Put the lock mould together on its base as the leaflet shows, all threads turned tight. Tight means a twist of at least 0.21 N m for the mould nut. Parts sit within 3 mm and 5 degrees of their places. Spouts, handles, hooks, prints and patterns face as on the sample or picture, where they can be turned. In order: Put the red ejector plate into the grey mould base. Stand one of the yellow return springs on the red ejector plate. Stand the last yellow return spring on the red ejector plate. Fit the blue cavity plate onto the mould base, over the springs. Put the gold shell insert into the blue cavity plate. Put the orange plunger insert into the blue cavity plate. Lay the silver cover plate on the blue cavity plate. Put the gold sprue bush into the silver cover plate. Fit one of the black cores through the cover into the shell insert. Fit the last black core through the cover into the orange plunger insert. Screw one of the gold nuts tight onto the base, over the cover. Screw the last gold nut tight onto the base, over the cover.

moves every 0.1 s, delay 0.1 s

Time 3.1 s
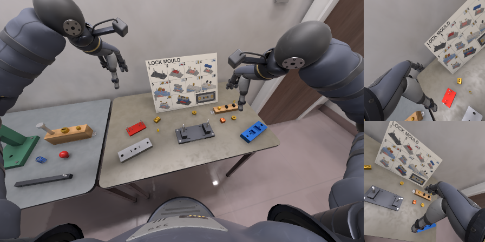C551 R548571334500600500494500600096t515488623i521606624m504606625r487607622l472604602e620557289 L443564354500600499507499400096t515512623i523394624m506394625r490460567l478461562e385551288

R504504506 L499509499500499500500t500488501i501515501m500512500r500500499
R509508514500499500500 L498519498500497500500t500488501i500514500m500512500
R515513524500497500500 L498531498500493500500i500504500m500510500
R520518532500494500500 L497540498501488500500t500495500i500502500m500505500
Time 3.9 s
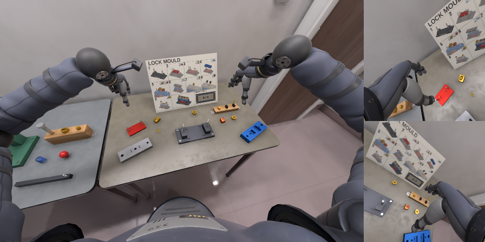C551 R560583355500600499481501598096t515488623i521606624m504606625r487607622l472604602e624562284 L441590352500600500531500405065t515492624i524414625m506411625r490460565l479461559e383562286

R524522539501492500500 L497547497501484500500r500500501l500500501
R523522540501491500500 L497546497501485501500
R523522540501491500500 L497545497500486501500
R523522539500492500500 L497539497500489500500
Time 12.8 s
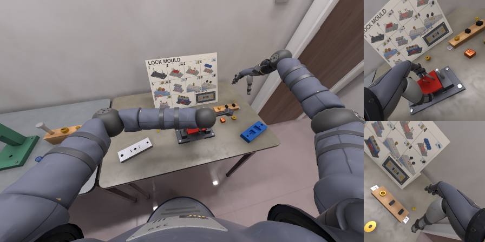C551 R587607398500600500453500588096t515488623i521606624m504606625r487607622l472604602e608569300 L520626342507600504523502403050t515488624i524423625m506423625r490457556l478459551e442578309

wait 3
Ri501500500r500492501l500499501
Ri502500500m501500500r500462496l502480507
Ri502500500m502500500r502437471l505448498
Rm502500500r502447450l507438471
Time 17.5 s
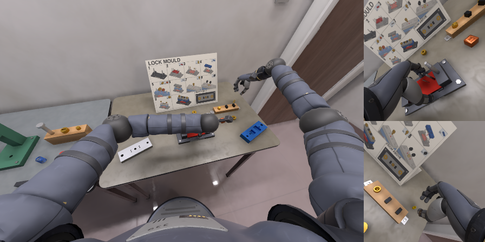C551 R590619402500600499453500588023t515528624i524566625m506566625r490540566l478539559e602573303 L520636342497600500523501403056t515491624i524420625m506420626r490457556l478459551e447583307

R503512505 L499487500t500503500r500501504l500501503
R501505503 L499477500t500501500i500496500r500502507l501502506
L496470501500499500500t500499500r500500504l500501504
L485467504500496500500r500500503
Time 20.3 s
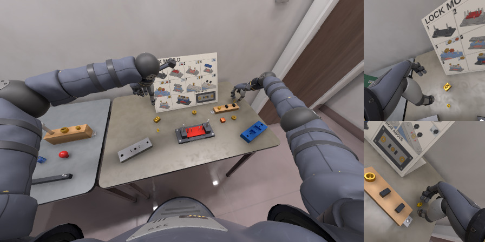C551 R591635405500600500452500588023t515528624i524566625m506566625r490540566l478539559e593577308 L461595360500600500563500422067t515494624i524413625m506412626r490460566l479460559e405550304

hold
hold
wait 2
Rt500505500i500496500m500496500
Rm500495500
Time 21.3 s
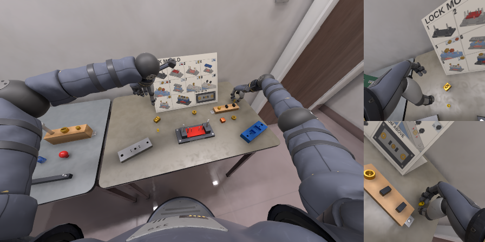C551 R591637405500600500452500588012t515533624i524561625m506560625r490540566l478539559e592577308 L461595360500600500563500422067t515494624i524413625m506412626r490460566l479460559e405550304

Rt500505500i500495500m500495500
Rt500503500i500495500m500495500
Rt500502499i499498499m500499499
Rt501507498i499497499m500499499r500500499
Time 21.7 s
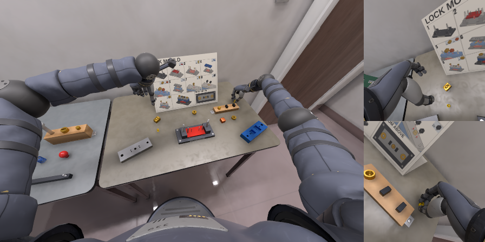C551 R591637405500600500452500588004t515536625i525556626m506555626r490540566l478539559e592577308 L461595360500600500563500422067t515494624i524413625m506412626r490460566l479460559e405550304

Rt501512496i498496498m500497498r500500497l501500497
Rt501513496i499494498m500495498
R500499500r500500497
R499494499i498492497r500500497l501501497
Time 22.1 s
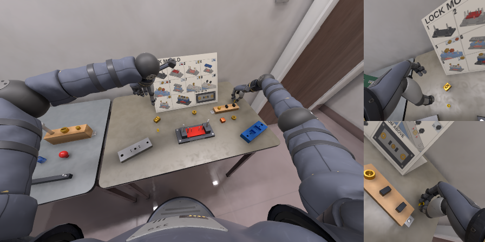C551 R591637405500600500452500588002t515538624i524557626m506555625r490540563l479539557e592577308 L461595360500600500563500422067t515494624i524413625m506412626r490460566l479460559e405550304

R497487498501501500500
R491483492501502500500t502511496r500500497
R484481486500503500500r500500497l500500498e530500480
R476481479500505500500 L500499499
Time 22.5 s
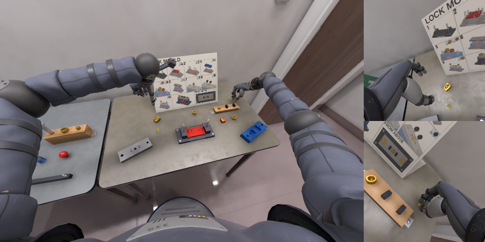C551 R589632403500600501454499589001t515539624i524557626m506553625r490540560l479540554e598578304 L461595360500600500563500422067t515494624i524413625m506412626r490460566l479460559e405550303

R468482473500508501500r500501498l500500498
R463484470500510502500
R461485469501510502500
R460486468501510501500i498491497r499501499l500501499
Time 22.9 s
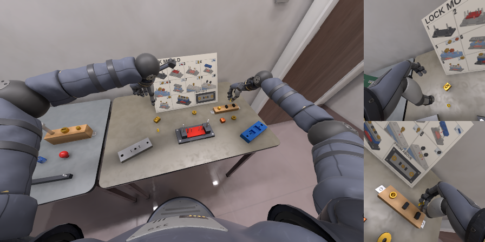C551 R576625393500600501464499593001t515539624i524557626m506553625r490541558l479540552e611578294 L461595360500600500563500422067t515494624i524413625m506412626r490460566l479460559e405550304

R460487467500510501500
R460489468500510502500
R460490468501510502500r500501499l500501499
R459490468501510501500
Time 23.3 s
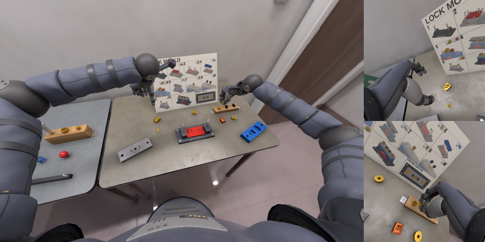C551 R559619379499600503479497598001t515539624i524557626m506553625r490542557l478541551e615578290 L461595360500600500563500422067t515494624i524413625m506412626r490460566l479460559e405550304

R459491467500510501500e490504509
R460493467500510501500e486504512
R460494468500510501500
R460495468501510500500
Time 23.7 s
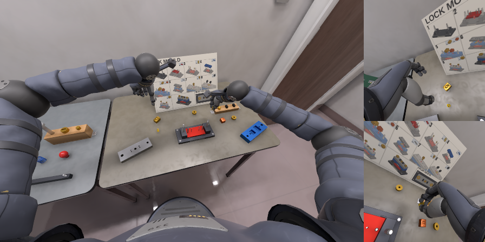C551 R541615364498600505494495600001t515539624i524557626m506553625r490542556l478542551e611580293 L461595359500600500563500422067t515494624i524413625m506412626r490460566l479460559e405550304

R460496467501510500500
R460497467500511500500
R460499467500511500500 L500500500
R463503470500509500500e460512516
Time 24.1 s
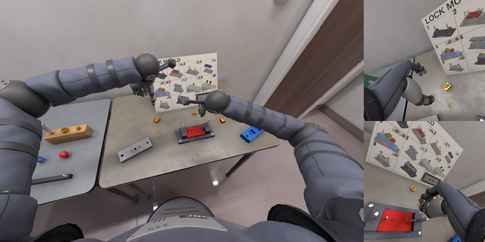C551 R524614350498600507510493599001t515539624i524557626m506553625r490542556l478542551e598586301 L461595359500600500563500422067t515494624i524413625m506412626r490460566l479460559e405550304

R468508474500506500500e465511511
R477511481500504500500e475512505
R489513490e488509500
R497511497
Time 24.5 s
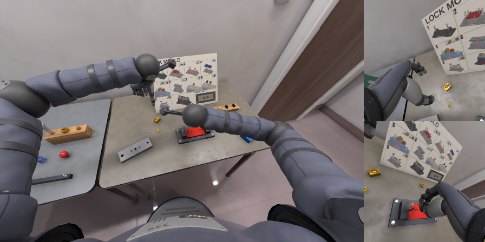C551 R510617339499600508521492598001t515539624i524557626m506553625r490542556l478542551e583592306 L462595360500600500563500422067t515494624i524413625m506412626r490460566l479460559e405550304

hold
hold
hold
hold
hold
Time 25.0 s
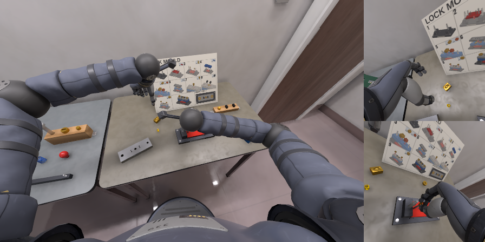C551 R509619338499600508521493598001t515539624i524557626m506553625r490542556l478542551e583593305 L462595360500600500563500422067t515494624i524413625m506412626r490460566l479460559e405550304

hold
R500500500
Rt502510497i498490496m500498499r500501500
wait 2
Lt500492500i500508500m500508500
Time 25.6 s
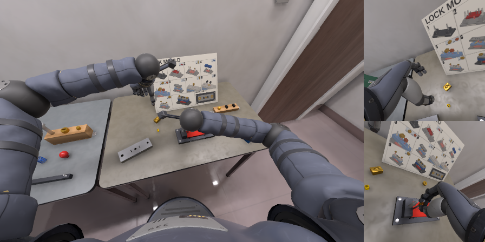C551 R509619338499600508521493598001t515538624i524556626m506553625r490543556l478542551e583593305 L461595360500600500563500422067t515494624i524413625m506412626r490460566l479460559e405550304

R499501500501500499500 Lt500488500i500512500m500512500
R499502499 Lt500488500i500512500m500512500
R499504499 Lt500490500i500512500m500513500
R500505500 Lt500490500m500508500
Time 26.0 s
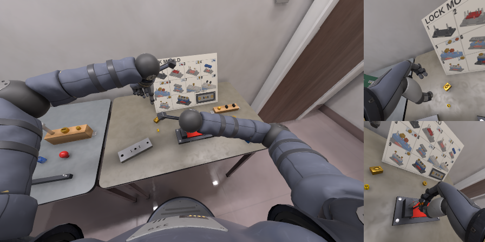C551 R509620338500600509521491597001t515538624i524556626m506553625r490543556l478542551e582593305 L461595360500600500563500422046t515484624i524423626m506423626r490460566l479460559e405550304

R500506500 Lt500491500i500506500m500506500
R500505500 Lt500499499m500503499
R500505500 Lt501493498i499507499m500507498r500500498l500500499
R501505500 Lt500498499i500502499m500502499r500499500l500501500
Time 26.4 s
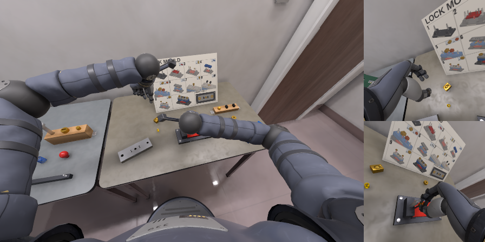C551 R508623338500600509521492597001t515538624i524556626m506553625r490543556l478542551e582594305 L461595360500600500563500422028t515475624i524432626m506432625r490460566l479460559e405550304

R501506500 Lt501489498i499505499m500505499r500499498l500500499
R500506500 Lt500502501i500498500m500498501r500500501l500500501
R500506500 Lt500498500i500501500m500501500
R500505500 Lt499505502i501497501m500497501
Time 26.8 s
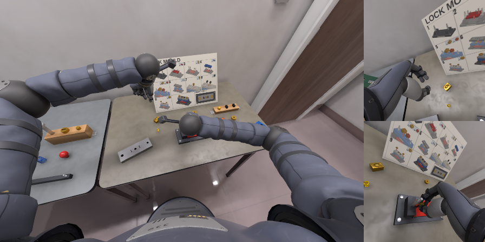C551 R509625338500600509521492597001t515538624i524556626m506553625r490543556l478542551e583595304 L461595360500600500563500422019t516469623i523436625m506436625r490460565l478461559e405550304

R500505500
R500505500
R501505500
R501505500t503511497
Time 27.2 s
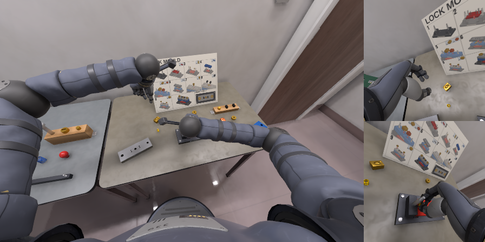C551 R509628338500600509521492597001t515538624i524556626m506553625r490543556l478542551e583596303 L461595360500600500563500422024t515473625i524434626m506434625r490460566l478461559e405550304

R500505499
R500505499
R501505500
R501505500
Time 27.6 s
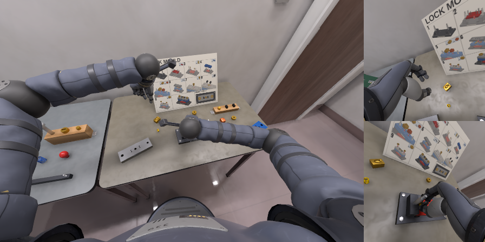C551 R509630338500600509521492597001t515539625i524556626m506553625r490543556l478542551e583597302 L461595360500600500563500422024t515473625i524434626m506434625r490460566l478461559e405550304

R500505500
R500504500
R500503500
hold
